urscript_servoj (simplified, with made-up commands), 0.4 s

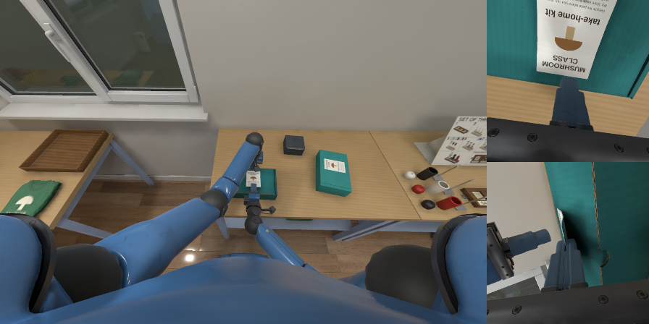R joints -43 -14 98 -69 -46 -10, 480 -53 100, 94 -5 -34, -34 2 -94, 0. L joints -28 36 61 -1 -94 25, 589 -48 116, 5 0 -100, 5 100 0, 0. Torso joints 796. Base. Head 0 55. Camera 103 -1 861, 57 0 -82, 0 -100 0
right: servoj([-0.7425, -0.2504, 1.7069, -1.1992, -0.8052, -0.1781])
right: rq_move(255)
left: servoj([-0.4877, 0.6280, 1.0646, -0.0241, -1.6490, 0.4305])
left: rq_move(255)
set_torso([0.796])
set_base([0.000, 0.000, 0.0000])
set_head([0.0014, 0.9616])

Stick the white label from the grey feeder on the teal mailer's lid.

right: servoj([-0.7371, -0.2479, 1.6845, -1.2121, -0.7926, -0.1569])
right: rq_move(222)
left: servoj([-0.5101, 0.6283, 0.9496, -0.0222, -1.5313, 0.4558])
